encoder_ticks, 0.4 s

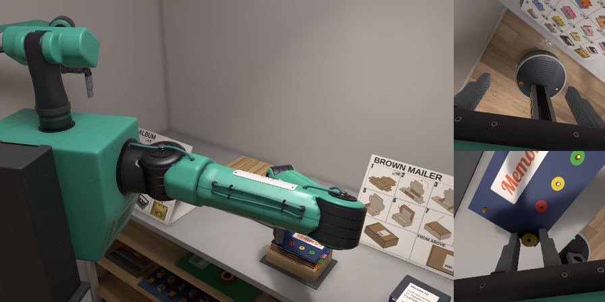R joints 98 105 -120 128 -105 75 96, 318 -506 97, -1 0 -100, -94 -34 1, 28. L joints 134 48 -104 114 -56 97 -116, 454 212 470, 0 0 -100, 0 -100 0, 110. Torso joints 673. Base. Camera -703 -574 893, 87 20 -44, 22 -98 0
3168,3238,686,3500,849,2900,3140,28,3575,2595,865,3341,1414,3147,728,110,673,0,0,2048

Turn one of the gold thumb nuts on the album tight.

3146,3236,704,3503,848,2893,2558,28,3575,2595,865,3341,1414,3147,728,110,673,0,0,2048
